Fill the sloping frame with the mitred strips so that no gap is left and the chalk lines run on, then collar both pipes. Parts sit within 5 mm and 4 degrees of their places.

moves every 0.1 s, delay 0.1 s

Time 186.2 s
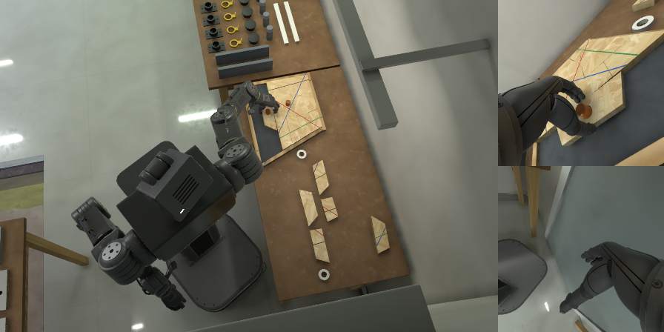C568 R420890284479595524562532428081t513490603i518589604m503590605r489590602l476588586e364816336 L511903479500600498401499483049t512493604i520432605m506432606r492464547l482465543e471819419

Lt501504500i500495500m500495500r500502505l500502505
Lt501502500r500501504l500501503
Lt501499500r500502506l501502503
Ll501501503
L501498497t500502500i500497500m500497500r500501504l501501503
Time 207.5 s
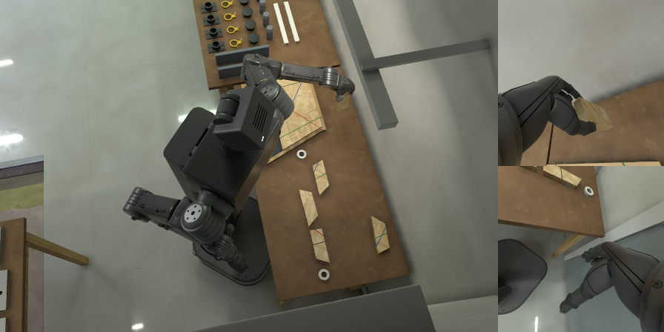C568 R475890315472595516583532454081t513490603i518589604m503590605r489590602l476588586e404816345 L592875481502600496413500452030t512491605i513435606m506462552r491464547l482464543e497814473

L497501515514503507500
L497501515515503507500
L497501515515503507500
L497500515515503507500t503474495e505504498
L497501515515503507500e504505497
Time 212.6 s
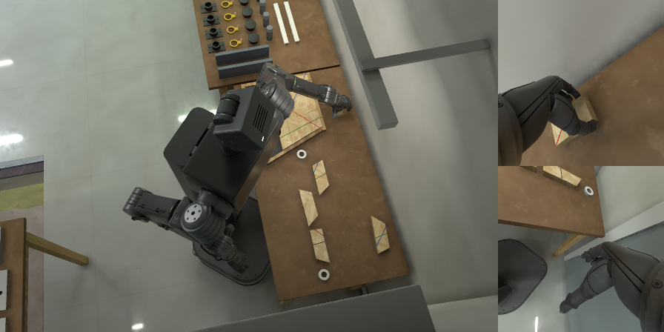C568 R475890315472595516583532454081t513490603i518589604m503590605r489590602l476588586e404816345 L595909480500600500406500466030t512491605i514435605m506462552r491464547l482464543e512822469

Lt503480497i501519496
Lt501493500i500507499
Lt500501500i500499500
Lt500501500i501499500
Lt500501500i501498500
Lt500502500i500498500
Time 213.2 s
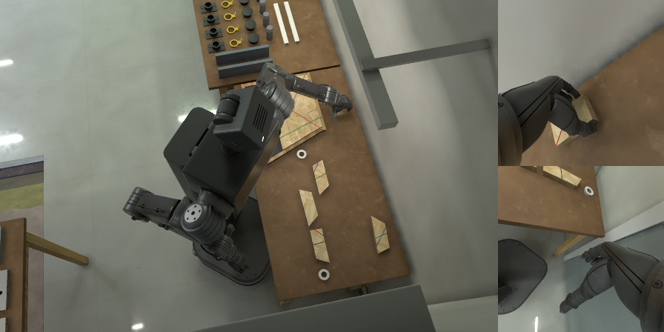C568 R475890315472595516583532454081t513490603i518589604m503590605r489590602l476588586e404816345 L595909480500600500406500466033t513493605i514433606m506462552r491464547l482464543e512822469

Lt500505500i500494500m500501501r500501501l500501501
Lt500507500i499491500m500501505r500501504l501502502
Lt500504500m500502506r500501503l501503503
Lm500501506r500502504l500501504
Lm500500505r500501504l500501503
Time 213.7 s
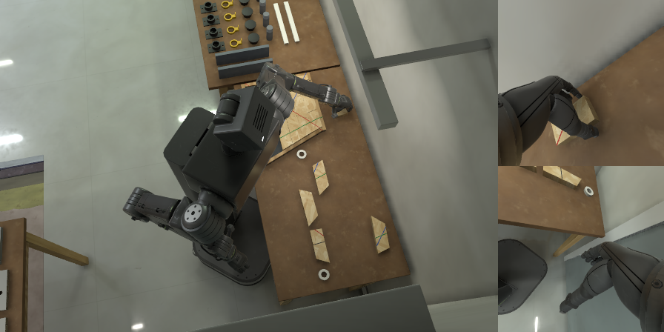C568 R475890315472595516583532454081t513490603i518589604m503590605r489590602l476588586e404816345 L595909480500600500406500466043t513499605i513424606m506464557r491465550l482467545e512822469

Ll500500503
Lm500500502r500499503l501501502
Lm500500501r500500502l500500501
Ll500500501
hold
Ll500500501
hold
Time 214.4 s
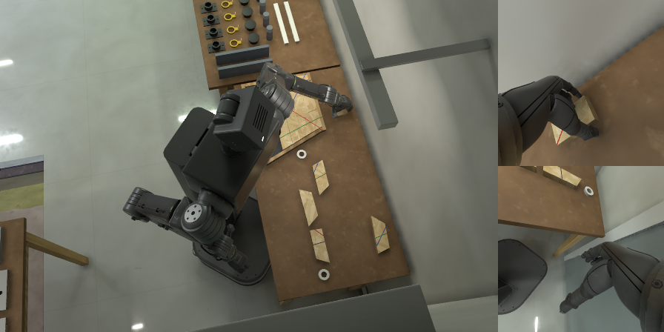C568 R475890315472595516583532454081t513490603i518589604m503590605r489590602l476588586e404816345 L595909480500600500406500466043t513499605i513423606m506463562r492466555l482468550e512822469

L499498499
L499492499
L500484499
L500472499e493483513
L500462499
L500458498
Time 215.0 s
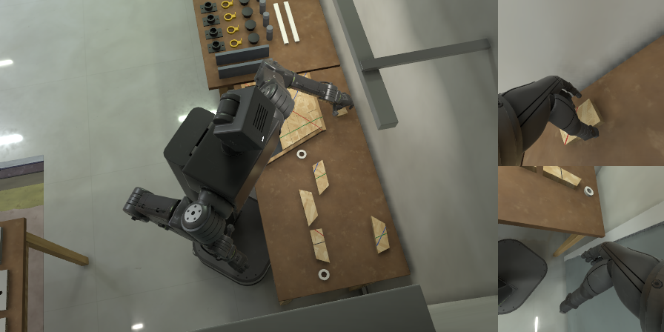C568 R475890315472595516583532454081t513490603i518589604m503590605r489590602l476588586e404816345 L595903480500600500406500466043t513499605i513423606m506463562r492466555l482468550e511820471

L500462498
L500475498
L500488499
hold
hold
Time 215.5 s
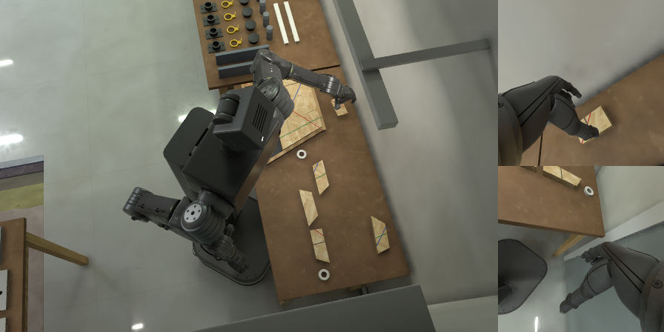C568 R475890315472595516583532454081t513490603i518589604m503590605r489590602l476588586e404816345 L595891480500600500406500466043t513499605i513423606m506463562r492466555l482468550e507812476

L500499499
hold
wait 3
Lt500501500i501498500m499500504
Lt500505500i503494500m499496520
Lt500509499i505491499m499476537
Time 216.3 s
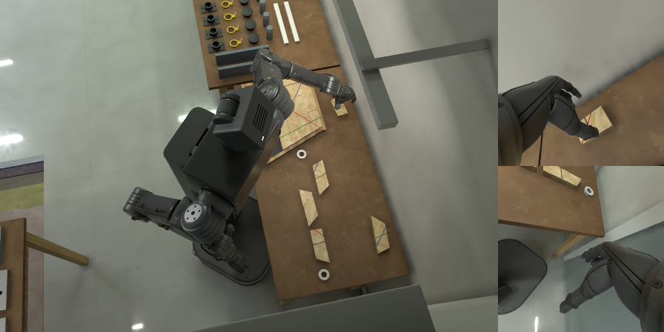C568 R475890315472595516583532454081t513490603i518589604m503590605r489590602l476588586e404816345 L595891480500600500406500466044t513499605i513423606m505464563r492466555l482468550e507812476

Lt500510499i505492499m499456537
Li504493499m500456523
Lm502467507
hold
Lm501493500
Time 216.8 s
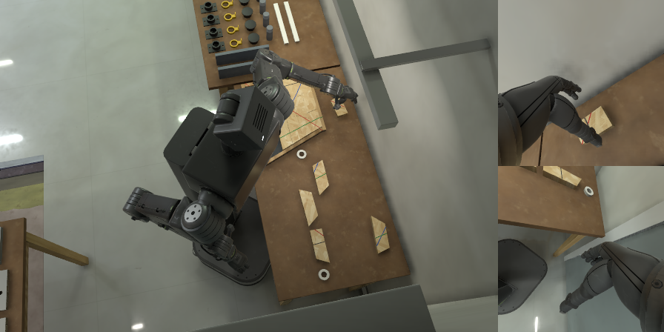C568 R475890315472595516583532454081t513490603i518589604m503590605r489590602l476588586e404816345 L595891480500600500406500466081t513510603i519411604m504418606r492466555l482468550e507812476

hold
L500501500t500492501i500504501m500504500
L498506505500501500500t500491501i500509501m500510500
L496514510t500492501i500507501m500511500
L494524516500502500500t500494500i500505500m500504500
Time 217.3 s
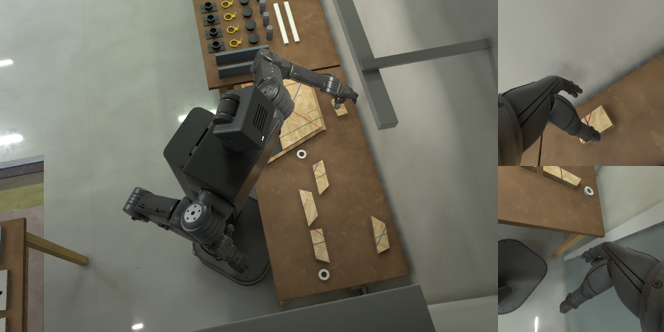C568 R475890315472595516583532454081t513490603i518589604m503590605r489590602l476588586e404816345 L595892481500600500406500467073t513503604i519417605m505417606r492466555l482468550e507812476

L494530518i500504500m500503500
L495528515500502500500t500494501i500503501
L497521509t500499500i501500500m500500499
L498511503t500501500i500501500m500501500
Lm500501500
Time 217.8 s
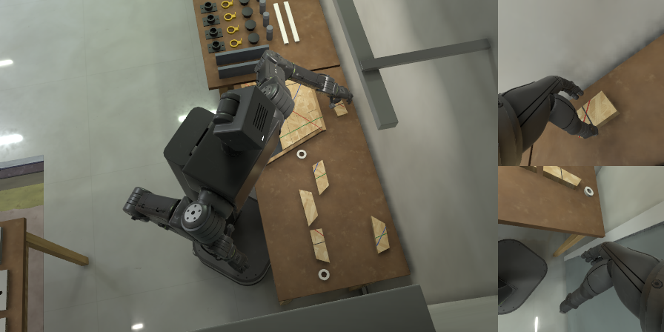C568 R475890315472595516583532454081t513490603i518589604m503590605r489590602l476588586e404816345 L593903488500600499405500469063t513497605i520421606m505422605r492466555l482468550e512813475

hold
hold
hold
L500506499t500497500i500502500m500504500
L500513500t500496500i500503500m500505500
L499515500501500499500t500495500i500503500m500505500
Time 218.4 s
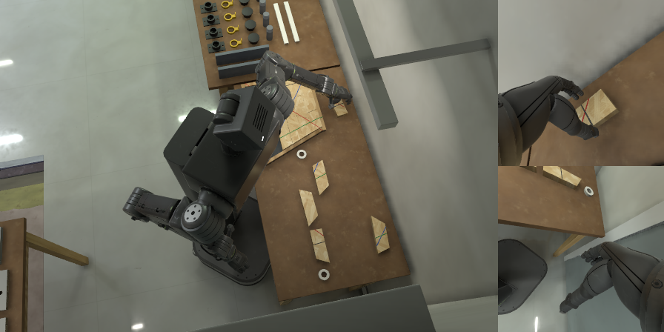C568 R475890315472595516583532454081t513490603i518589604m503590605r489590602l476588586e404816345 L592904488500600500405500469063t513498605i519423606m505423605r492466555l482468550e512814475

L500512500t500496500i500503500m500505500
L500507499t500496500i500503500m500505500
Lt500496500i500503500m500505500
Lt500496500i500504500m500505500
Lt500496500m500502500
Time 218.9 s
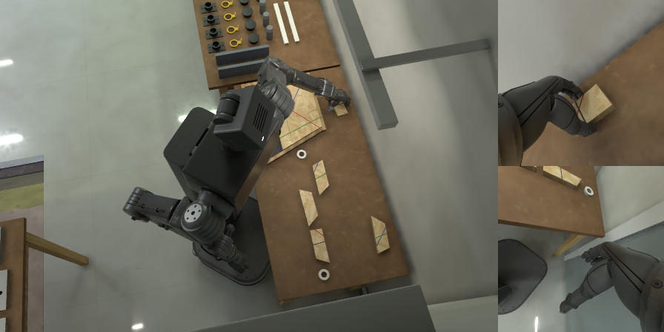C568 R475890315472595516583532454081t513490603i518589604m503590605r489590602l476588586e404816345 L592909488501600500405501469050t513492605i519428606m505431605r492466555l482468550e514817472

Lt500501500i500504500m500500499
Li500504500
Li500504500
Li500501500
Lt500486499i500505499m500506500r500500499l501499499
Lt502472495i499511498m500512498r500500498l501499498
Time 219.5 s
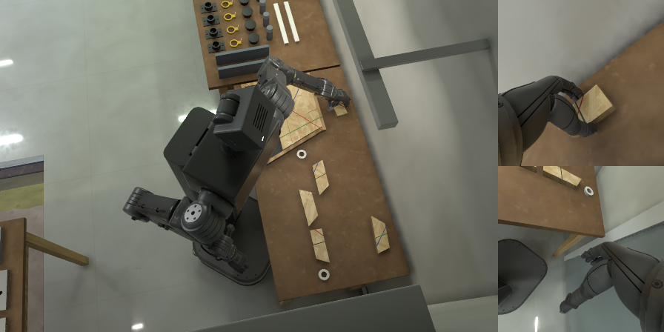C568 R475890315472595516583532454081t513490603i518589604m503590605r489590602l476588586e404816345 L592909488501600500405501469048t513493605i520433606m505432605r492466555l482468550e514817472

Lt503463490i499517497m500516496r500500497
Lm500516495l501500498
Lt503464489i499520496m499519494r500500498l500500498
Lr500500498
Lr500500498l500500498
Le496506496
Lr500500498l500499498e491514489
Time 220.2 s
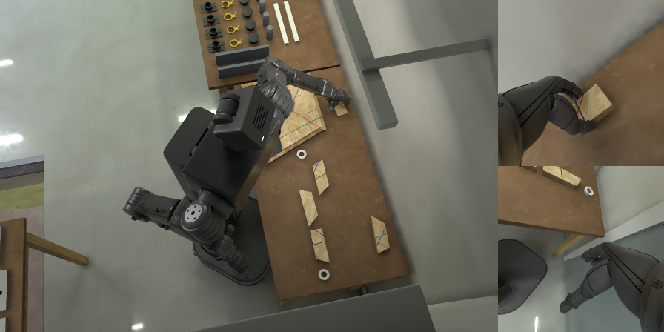C568 R475890315472595516583532454081t513490603i518589604m503590605r489590602l476588586e404816345 L592909488501600500405501469043t513489605i520433605m505433605r492467551l482467546e513818472

Le487522482
Le487527476
L500499499500499500500r500499498l500499498e488530471
L500497499500500500500e490528471
L499484497500505501500e489511487
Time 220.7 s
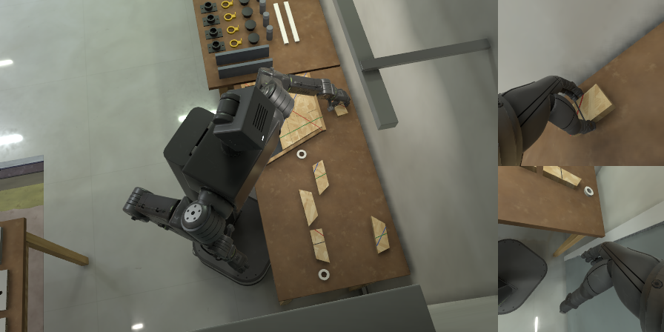C568 R475890315472595516583532454081t513490603i518589604m503590605r489590602l476588586e404816345 L592909488501600500405500469043t513489605i520433605m505433605r492466549l482466544e509826465

L498469495500513502500e487490509
L497458492500523503500
L496457488500533505500m500519494r500499499
L494465484500541506500e505457537
L494476481501547507500e513467526
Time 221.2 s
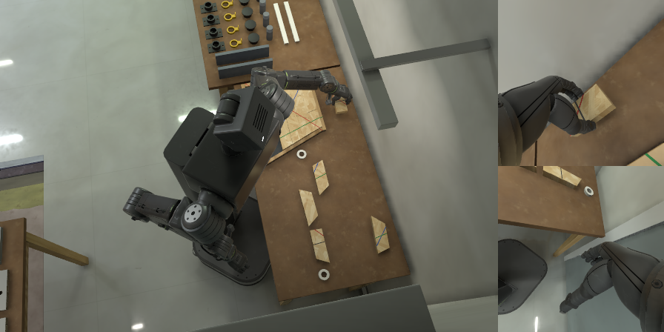C568 R475890315472595516583532454081t513490603i518589604m503590605r489590602l476588586e404816345 L591897486497600500400497491043t513489605i520433605m505433605r492465547l482465543e504822469

L494487480501550507500
L494494480502551506500
L493498481502551505500
L493499482503551504500
L492499482503551503500
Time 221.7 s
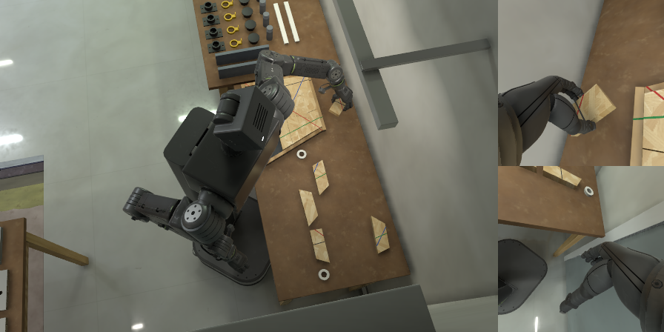C568 R475890315472595516583532454081t513490603i518589604m503590605r489590602l476588586e404816345 L588891479491599508421488560043t513489605i520433605m506433605r492465547l482465542e511812476

L492500482503551503500e527492503
L492500482502551502500e528489503
L492500482502551502500e527489502
L492499482501551501500e527488502
L491499483500552501500e532480504
